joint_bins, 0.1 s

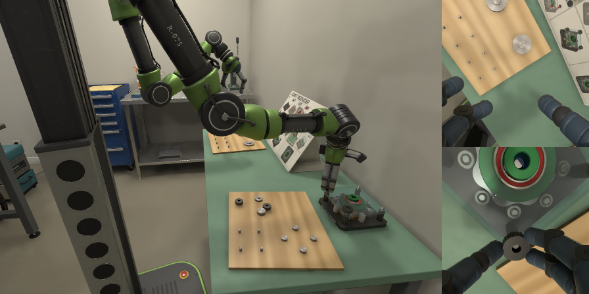R joints 7 21 65 27 -65 126, 618 -252 77, -10 -7 -99, -76 -64 12, 19, tips 0 -19 145, 12 17 147, -12 17 146. L joints 17 5 124 37 -97 127, 512 281 307, 18 3 -98, 66 -75 10, 57, tips 0 31 145, 12 -57 147, -12 -29 147. Torso joints 825. Base. Camera 73 -749 515, 30 86 -41, 94 -34 -3

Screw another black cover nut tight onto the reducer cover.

126 127 130 110 134 163 9 128 128 128 128 128 128 128 128 128 128 128 128 128 128 128 116 128 128 128 128 128 128 128 128 128 128 128 128 128
